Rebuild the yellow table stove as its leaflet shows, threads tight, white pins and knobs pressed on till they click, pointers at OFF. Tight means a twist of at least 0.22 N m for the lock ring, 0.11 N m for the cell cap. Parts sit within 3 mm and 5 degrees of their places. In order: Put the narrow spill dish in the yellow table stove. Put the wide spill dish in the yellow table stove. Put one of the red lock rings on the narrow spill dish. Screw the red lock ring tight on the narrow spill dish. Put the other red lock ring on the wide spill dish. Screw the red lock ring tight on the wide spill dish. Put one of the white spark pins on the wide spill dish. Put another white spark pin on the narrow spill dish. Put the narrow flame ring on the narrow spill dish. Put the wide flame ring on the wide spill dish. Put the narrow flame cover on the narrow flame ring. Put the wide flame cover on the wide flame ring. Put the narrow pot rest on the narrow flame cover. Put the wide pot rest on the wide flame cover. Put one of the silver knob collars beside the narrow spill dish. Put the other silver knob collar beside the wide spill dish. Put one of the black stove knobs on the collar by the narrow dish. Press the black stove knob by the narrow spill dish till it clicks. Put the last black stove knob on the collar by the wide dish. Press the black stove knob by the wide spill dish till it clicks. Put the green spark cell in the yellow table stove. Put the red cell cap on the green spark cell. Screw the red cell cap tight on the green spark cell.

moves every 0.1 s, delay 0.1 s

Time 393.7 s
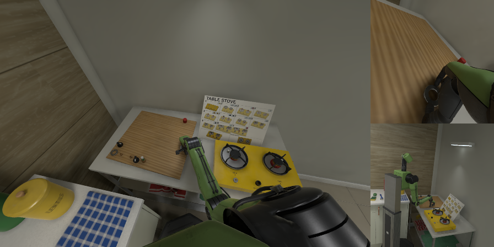C548 R495679356500600500467500594028t516517607i516577608m507544574r490540566e530633265 E482548

Ri500495500
Rt501504500i501495500
Rt500500499i500498499
Rt500503498i500496498m500500497r500500497
hold
Rt500505499m500500497r500500497
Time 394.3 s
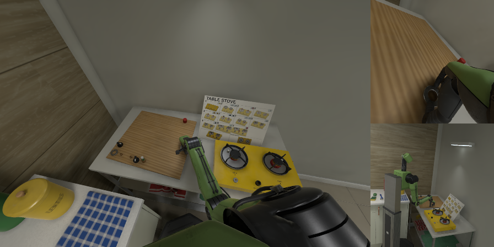C548 R495678356500600500467500594025t516519607i516573608m507544573r490540565e530633265 E482548

Rt500504499i501495499m500500497r500500497
Rm500500497r500500497
Rm500500497
Rm500500497r500501497
hold
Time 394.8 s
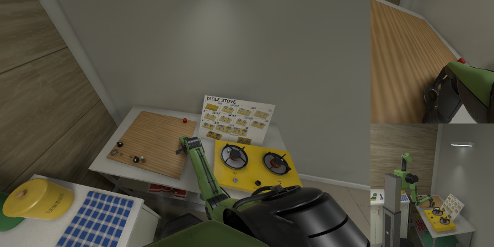C548 R495678356500600500467500594024t516519607i517574608m507544568r490540560e530633265 E482548

R499496500m500500497
R499491500m500501498r500501499
R500485500
R500481500
R500477500
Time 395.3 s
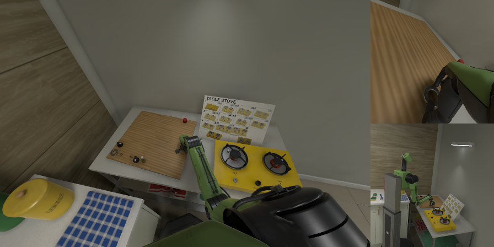C548 R495675356500600500467500594025t516519607i517574608m507545565r490542558e530633265 E482548

R500473500
R500469500
R501466500
R507463499499502500500
R515463497499505500500
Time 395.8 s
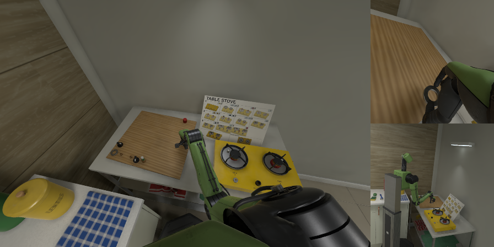C548 R495660356499600500467499594025t516519607i517574608m507545565r490542558e529632267 E482548

R529471493500510500500
R541482490500515500500
R548492488499518500500
R549497489499519500500
R548500489500519500500
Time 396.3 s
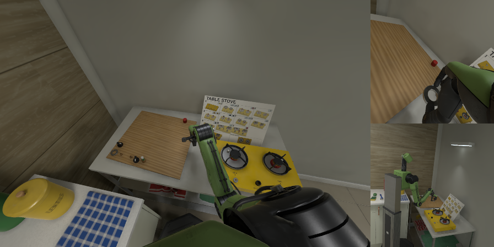C548 R511648352499600500487500599025t516519607i517574608m507545565r490542558e541632268 E482548

R547501490500520499500
R545500490500520499500
R543500490499519499500
R540500491500519500500
R538500491500520500500
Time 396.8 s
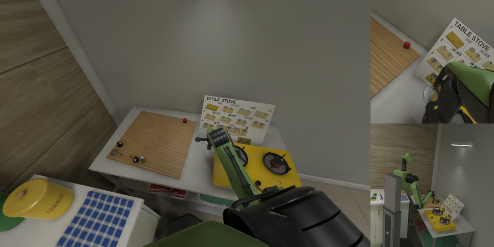C548 R534648347500600500521500598025t516519607i517574608m507545565r490542558e563629264 E482548

R536499492500520500500
R534500492499520499500
R531500493499519499500
R529500494500519499500
R526499494500519500500
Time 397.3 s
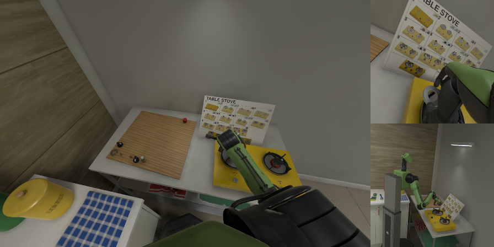C548 R551648343499600500551500586025t516519607i517574608m507545565r490542558e578623262 E482548

R523499494500518500500
R514499496500512500500
R506500499
hold
R500499500
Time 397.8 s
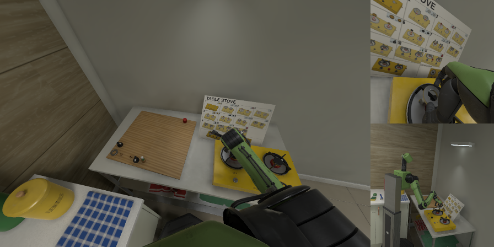C548 R561648341499600500573500569025t516519607i517574608m507545565r490542558e583620263 E482548

hold
B500500493
B500500481
B500500465
R501500499500500500500 B500500451
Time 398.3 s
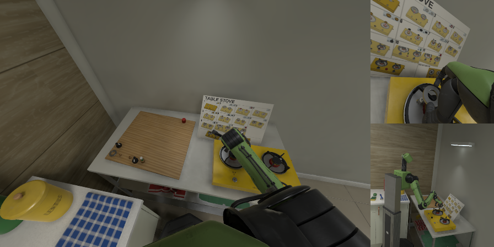C548 R561648341500600500573500569025t516519607i517574608m507545565r490542558e583620263 E482548

B500500440
R501500499 B500500431
B500500425
B500500422
B500500422
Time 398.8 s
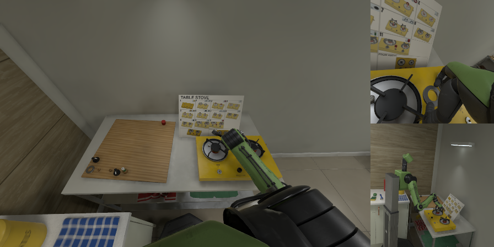C548 R562648340500600500573500569025t516519607i517574608m507545565r490542558e583620263 E482548

B500500424
B500500430
B500500439
B500500449
B500500462
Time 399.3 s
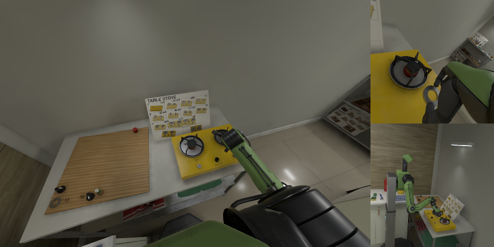C548 R561648341500600500573500569025t516519607i517574608m507545565r490542558e583620263 E482548

B500500476
hold
R499500501
hold
hold
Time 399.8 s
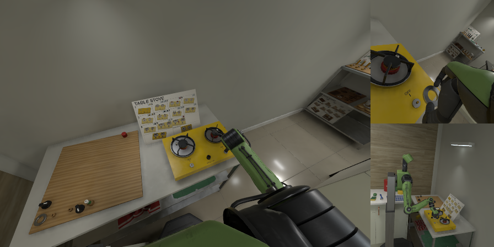C548 R561648341500600500573500569025t516519607i517574608m507545565r490542558e583620263 E482548

hold
R500501500500499500500
R497510501500494500500
R495520502500488500500
R495525502500486500500
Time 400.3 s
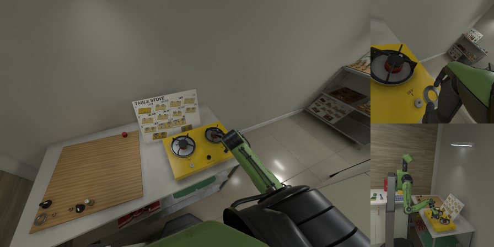C548 R561651341500600500569500573025t516519607i517574608m507545565r490542558e583620262 E482548

R497523501500488500500
R498520501500491500500
R499517500500493500500
R499513500500495500500
R500510500501496500500
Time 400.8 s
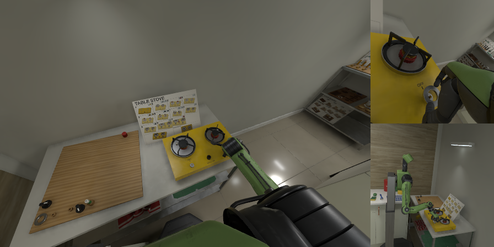C548 R560661342500600500554500584025t516519607i517574608m507545565r490542558e583621256 E482548

hold
R500502500
hold
R499500500500500500500
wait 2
R499501500
